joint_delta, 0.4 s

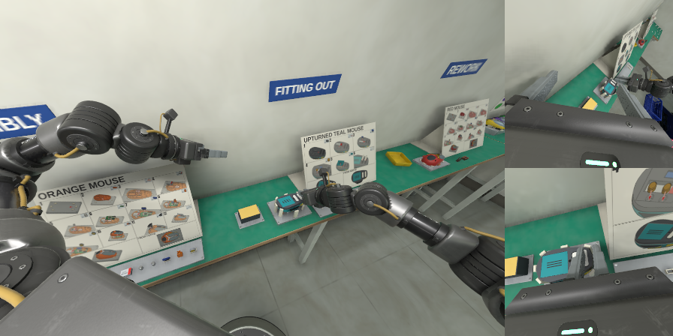R joints 65 23 -78 93 -39 -35 -91, 641 -14 91, 57 48 -67, 65 -76 1, 16. L joints 72 76 -51 141 -59 -22 -44, 503 310 320, 77 -37 -52, -30 -93 21, 110. Torso joints 719. Base. Camera 129 29 642, 70 26 -66, 35 -94 0

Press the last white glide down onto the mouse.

R504499502501491500507500 L500500500500501500499500 B500500500
